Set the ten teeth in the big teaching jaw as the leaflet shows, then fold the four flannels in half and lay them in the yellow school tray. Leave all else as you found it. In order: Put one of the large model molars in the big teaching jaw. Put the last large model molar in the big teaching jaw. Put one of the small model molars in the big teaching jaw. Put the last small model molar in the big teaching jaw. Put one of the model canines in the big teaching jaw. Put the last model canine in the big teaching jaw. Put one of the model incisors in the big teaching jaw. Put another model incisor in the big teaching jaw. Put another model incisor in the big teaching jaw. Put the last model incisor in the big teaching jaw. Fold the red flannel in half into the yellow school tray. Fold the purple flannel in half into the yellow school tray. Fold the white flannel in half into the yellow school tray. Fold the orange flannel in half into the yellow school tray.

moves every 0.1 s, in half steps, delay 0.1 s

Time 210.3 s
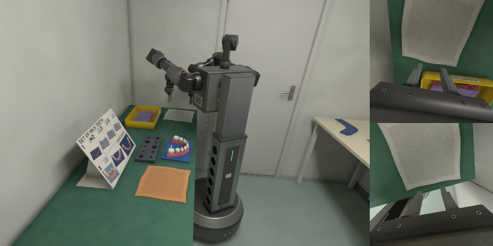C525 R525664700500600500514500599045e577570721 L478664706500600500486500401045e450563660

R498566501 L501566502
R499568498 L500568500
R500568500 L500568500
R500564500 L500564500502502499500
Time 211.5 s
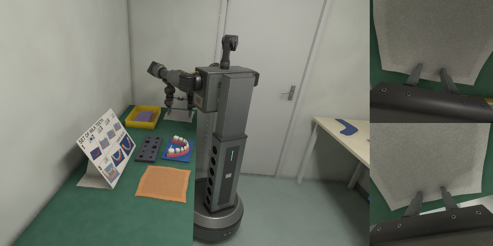C525 R525694700500600500515500599045e573592720 L478694707501600500485500401045e451587665

R500508500
hold
hold
R500504500499500498491 L502506499500500500490
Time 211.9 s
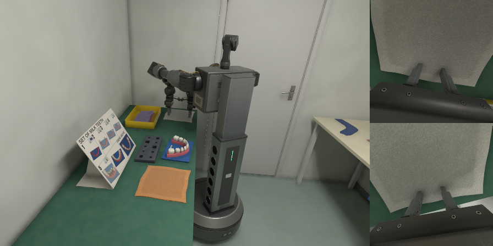C525 R525695700500600501515500599045e572593720 L478695707500600500485500401045e451588665

L502504499500500500490
R500504500500500500500 L502504499500500500490
L500504500
hold
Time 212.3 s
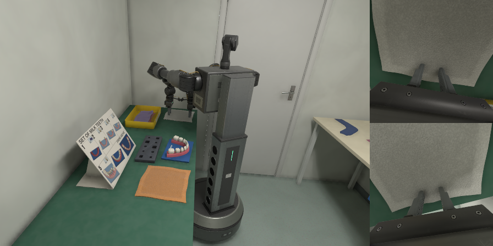C525 R525695700500600500515500599036e572593719 L478695707500600501485501401036e451588665

hold
R500504500500500500493 L500504500500500500494
hold
hold
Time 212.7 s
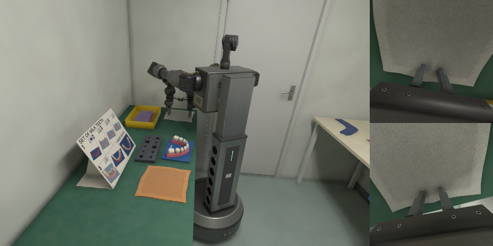C525 R524695700500600500515500599030e572593720 L478695707500600501485501401030e451588665

hold
R501504502500500500490 L500504500497500500490
R501504502500500500490 L500504500497500500490
hold
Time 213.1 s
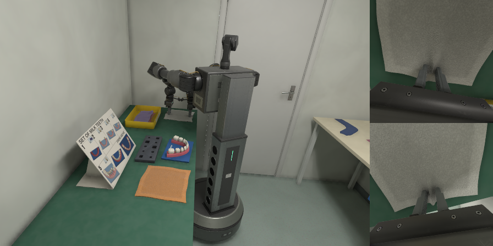C525 R524695700500600500515500599021e572593720 L478694707500600500485500401021e452588665

L499504498500500500500
hold
hold
R500500500 L500500500500500500503
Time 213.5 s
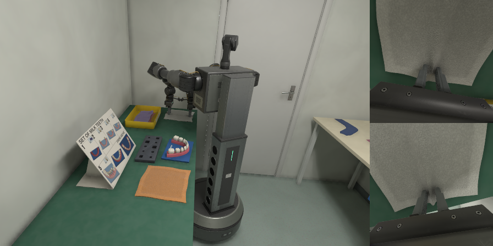C525 R524695700500600500515500599021e573593720 L478694707500600500485500401021e452588665

hold
R500502500500500500503
hold
hold
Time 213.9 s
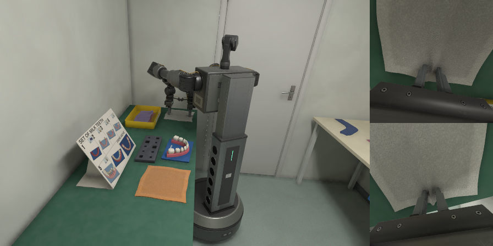C525 R524694700500600500515500599021e572593720 L478694707500600500485500401023e451588665

R500504500500500500497 L498506501
R500506500500500500490 L498508501500500500490
L500506500500500500490
hold
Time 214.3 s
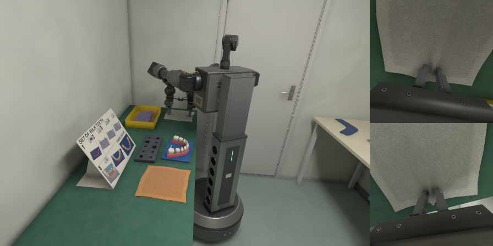C525 R524695700499600501515500599014e573593720 L478695707500600500485500401016e452588665

hold
hold
R500506503500500500494 L500506500500500500494
hold
hold
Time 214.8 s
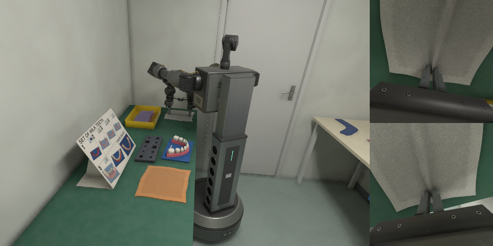C525 R524695700499600501515500599007e572593720 L478695707500600500485500401008e452588665

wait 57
R500492503 L500494500
R500480503 L500482500
R501470502499500498495 L500470500499500498495
R502466499 L500466500
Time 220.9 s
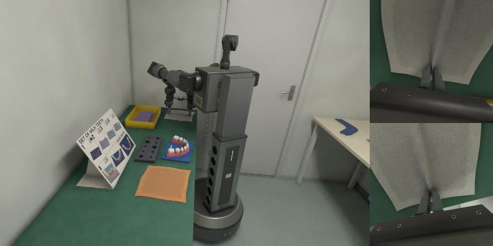C525 R524693700499600500515500599006e573592720 L478693707500600500485500401007e451587665

R499464498 L500464500
R500464500 L500464500
R500458500 L500456500498500501500
R500448500 L501448502
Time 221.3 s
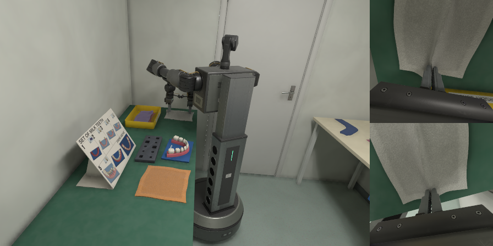C525 R524686700500600500515500599004e573588720 L478687707500600500485500401004e450582664

R500440500e506452501 L500440500
R502440499e508448501 L502438499
R500440500e507452499 L500438500
R500440500 L500440500
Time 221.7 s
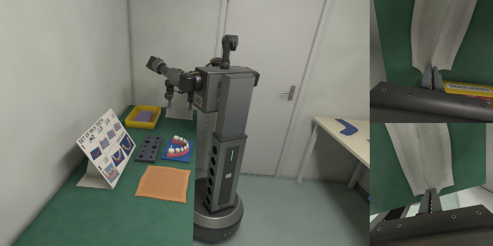C525 R524676700500600500515500599004e575579721 L478676707500600500485500401004e450575663

R500440500 L498440501
R502440499 L500442500e501458489
R502440499 L502440499e503454487
R500440500 L500440497e504452486
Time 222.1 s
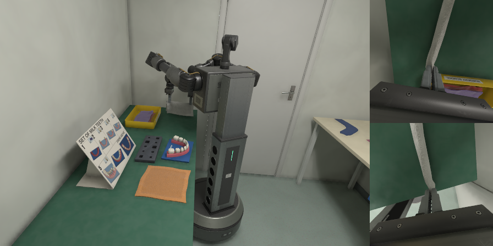C525 R524665700500600500515500599004e576572721 L478665707500600500485500401004e449567660

R500440500 L500440500e504456486
R500440500e508444488 L500440500e506462488
R500440500e510436484 L500440500
R502444499e509442482 L500444500
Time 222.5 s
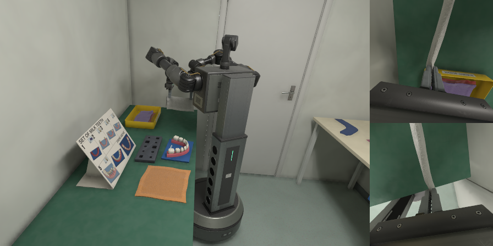C525 R524653700500600500515500599004e578563719 L478653707500600500485500401004e450559658

R502462499e507466489 L502462499
hold
hold
hold
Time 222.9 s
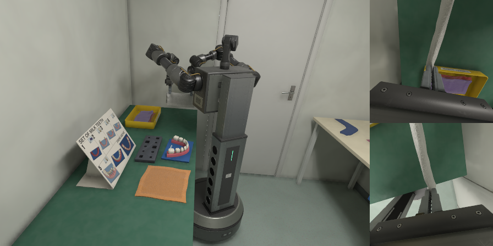C525 R524645700500600500515500599004e580555717 L478645707500600500485500401004e451554656

L498500501
B500500502
B500500509
B500500521
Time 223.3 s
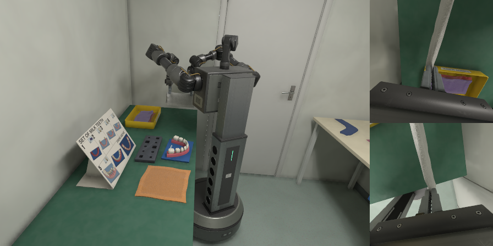C525 R524646700500600500515500599004e580555717 L478646707500600499485500401004e451554656

R497500500 B500500534
B500500545
R496500495 L496500495 B500500554
B500500562
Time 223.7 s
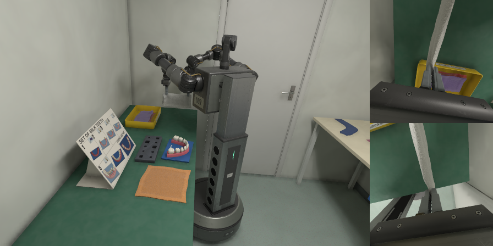C525 R516646695500600500507500600004e569555717 L469646698500600499494499400004e447554645

R500498497500498500500 L500500497 B500500570
L499500498 B500500575
B500500579
R499500498 B500500581
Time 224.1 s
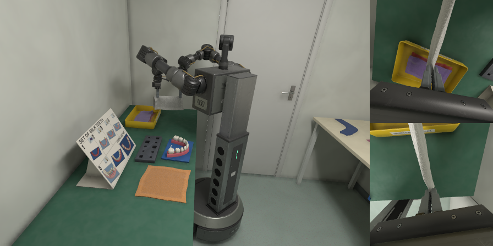C525 R499646681500600500487500599004e547555713 L452646674500600499513499401004e440554618

L500498497500498500500 B500500582
L502498499 B500500580
B500500577
B500500571
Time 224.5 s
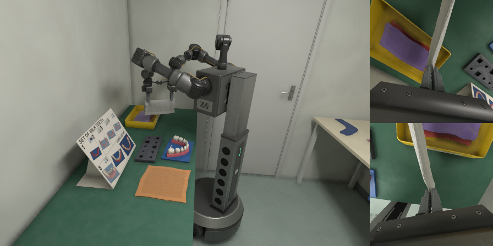C525 R482646660500600500464500593004e521555702 L438646642500600500537499407004e440554585

B500500565
B500500557
L503500503 B500500548
B500500538
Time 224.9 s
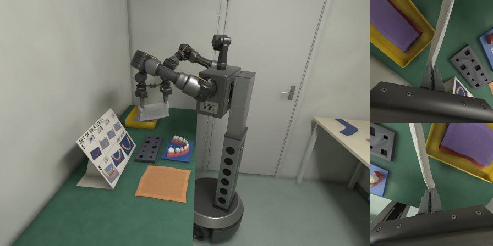C525 R473646640500600500446500584004e503555690 L433646615501600500554500416004e446554559

R503500503 B500500526
B500500514
R502500506 L499498506
hold
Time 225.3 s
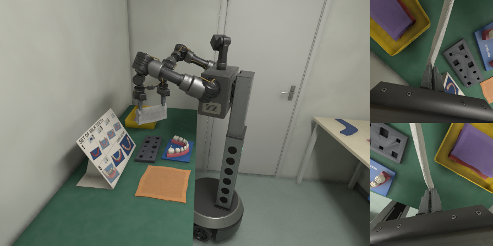C525 R470646632500600500440500580004e496555684 L433646603501600500561500421004e450554549

hold
hold
L500500497
hold
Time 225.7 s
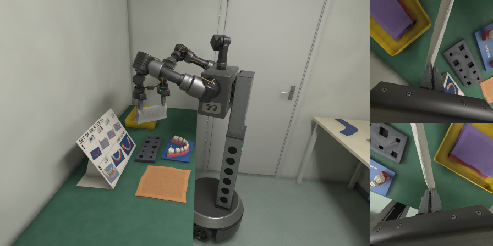C525 R470646632500600500440500580004e496555684 L433646604500600500561499421004e450554549

hold
hold
hold
R483500527503490503500 L491500515503490503500
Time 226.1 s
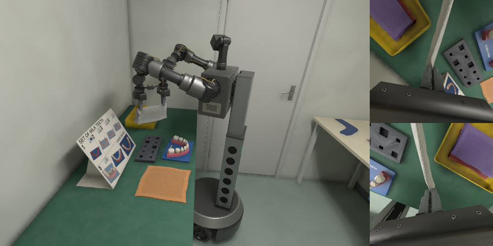C525 R470646632500600500440500580004e496555684 L433646604501600500561499421004e450554549

R464500555507480505500 L485500530507482505500
R449498574508474507500 L480500542509476508500
R449498577508474507500 L480500545509474508500
R449500574509474508500 L480500545508472509500
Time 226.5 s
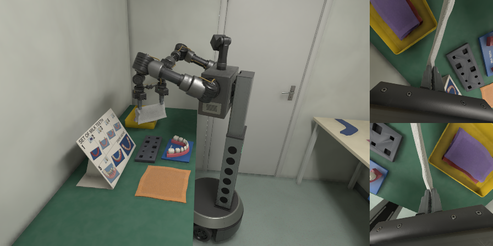C525 R465646640498600503432497573004e497554687 L430646608498600503568504426004e450555551

R450500571508474509500 L481498543508472509500
R448500570508474509500e510490522 L481498543508474509500
R448498570508474509500 L482498545508474509500
R448498570508474509500 L482500548508474509500
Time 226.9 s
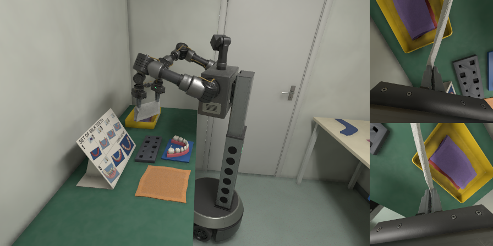C525 R455646654492599506421490561004e499553692 L426645616491599507579511440004e449557556

R447498568506472511500 L484500547506474511500
R447500568506472511500 L482500548506474511500
R447500568506474511500 L485498548505474509500
R446498567504474512500 L483500549505472509500
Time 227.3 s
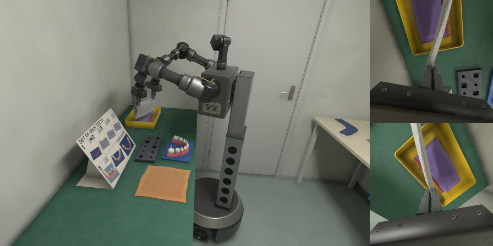C525 R445646667485598508413483545004e500553697 L423646625484598509587518454004e450559563

R445498565504474512500 L486500550503472510500
R443498564504474512500e506504521 L485500551504474512500
R443500564504474512500e504514525 L486498553504474512500
R445498562504474512500e504524530 L485498551503474513500
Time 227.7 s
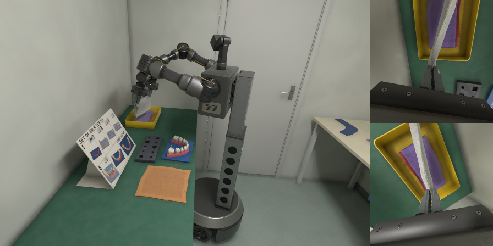C525 R434646679477597507408475530004e501555701 L420646635477597508592525470004e452561573

R445500562502472512500e502528532 L486500553502474512500
R445500562502472512500e501526527 L486500555502474512500
R444502558502474512500e499534524 L483502552502474512500
R441514538503484516500 L468514536501482514500
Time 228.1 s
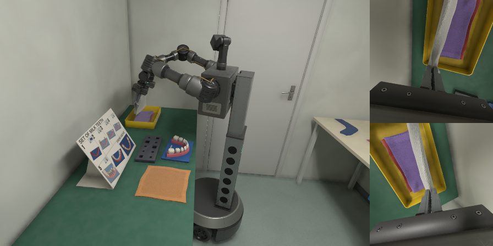C525 R424645691469595504406469513004e502559706 L417646645469595504594532487004e456563586

R438528519501494517500 L450528517501492517500
R443540502503498513500 L444542504
R453548499 L452548501
R468556498 L469556500503500503500
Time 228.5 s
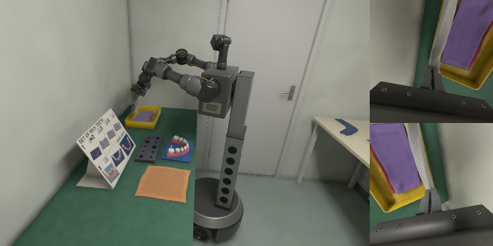C525 R413650697460592502408460506004e499568706 L410650650460592502592540494004e459569594

R481558502e484562487 L481558502
R491540502e492544496 L493540501
R498518501e497518500 L497518500
hold
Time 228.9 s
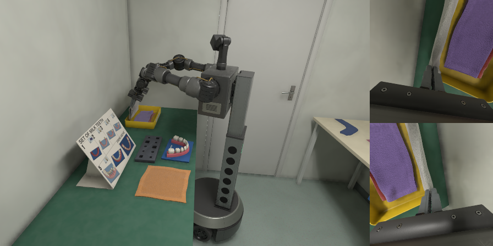C525 R408660697460592503409460506004e496578703 L405660650459591503591541494004e458577596

hold
hold
hold
hold
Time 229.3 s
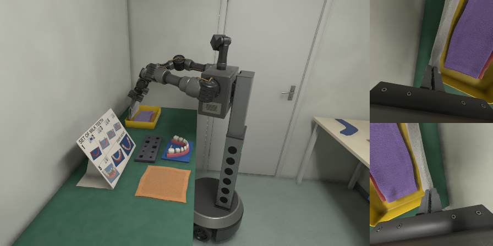C525 R408660697460591503409459506004e496578702 L405660650459591503591541494004e458577596

hold
hold
hold
hold
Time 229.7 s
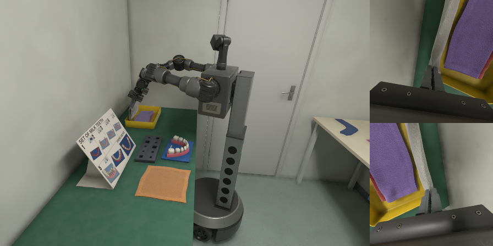C525 R408660697460591503409460506004e496578702 L405660650459591503591541494004e458577596

hold
hold
hold
hold
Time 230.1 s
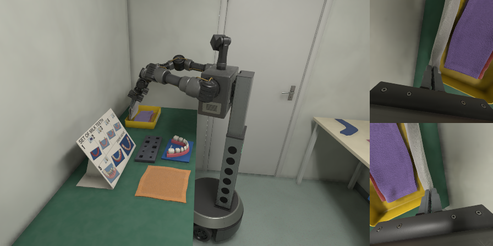C525 R408660697460591503409460506004e496578702 L405660650459591503591541494004e458577596

hold
hold
hold
hold
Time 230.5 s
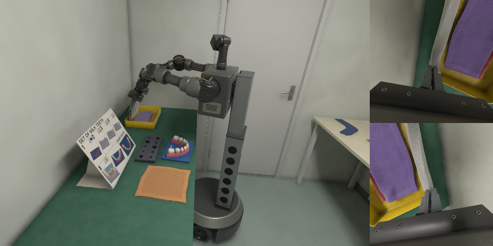C525 R408660697460591503409460506004e496578702 L405660650459591503591541494004e458577596

hold
hold
hold
hold
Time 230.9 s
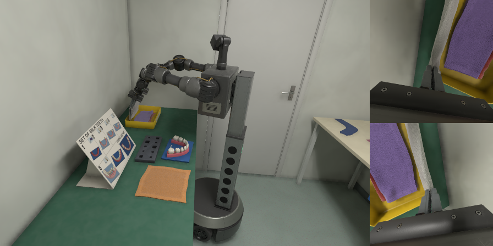C525 R408660697460591503409460506004e496578702 L405660650459591503591541494004e458577596

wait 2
R510506500 L510506500
R522512498 L522512498
R530522499 L530522499e497500497
R532526498 L532526498
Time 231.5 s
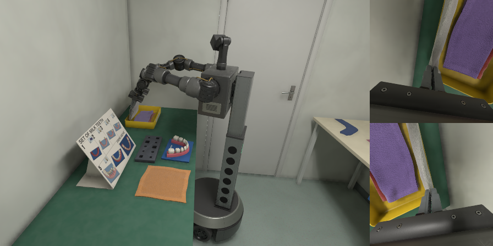C525 R410662697460591503409460506004e496578704 L407662650459591503591541494004e458578595

R534530498 L534528498
R535528495 L535528495499500498500
R536526497 L536526497
R536524497499500498500 L536526497
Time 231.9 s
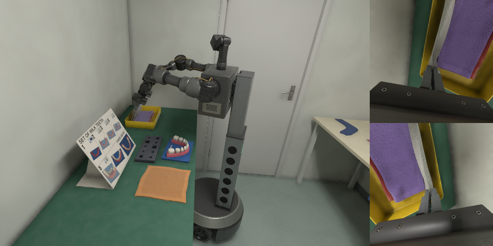C525 R416667696460591503409459506004e499579711 L413667650459591503591541494004e457579594

R537524498 L536524500
R534524498 L534524498502500499500
R534526498 L536526497
R536526497 L536526497500500497500
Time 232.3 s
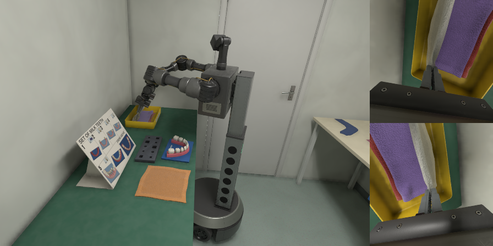C525 R423672696460592503409460506004e501580716 L419671649460592503591540494004e456581594

R536526497500500497500 L536526497
R536526497 L536524497
R536526500 L536526497
R537526498 L536526497499498498500
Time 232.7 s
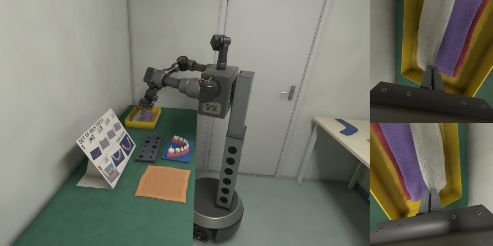C525 R429677695461592503408461507004e504582719 L426676649461592503592539493004e456583593

R536524497 L537524498
R536524497500498497500e507504512 L537524498e506510508
R536524497 L537526498e505512509
R534524498 L533524496502500499500e502512506
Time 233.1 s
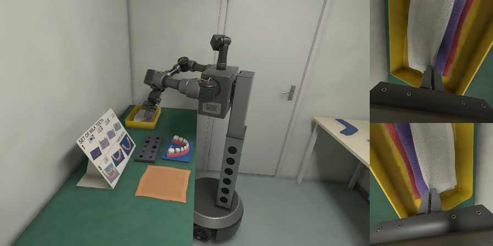C525 R436681695462592503408462506004e506584723 L433681648462592502592538494004e456586595

R524516498 L523516497
hold
hold
hold
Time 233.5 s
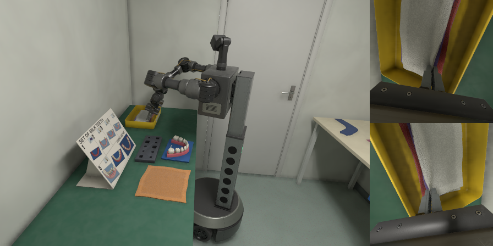C525 R441685695462593503408462506004e507585725 L438685648462593503592538494004e457588595

hold
hold
hold
R500500500500500500524 L500500500500500500524
hold
